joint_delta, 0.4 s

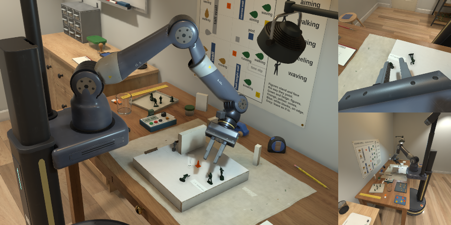R joints 35 66 71 -39 80 131, 331 -356 131, -73 -25 -64, -48 85 21, 26. Torso joints 566. Base. Camera -451 -1126 861, 54 71 -45, 80 -60 2

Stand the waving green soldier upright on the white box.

R486476560487461146500
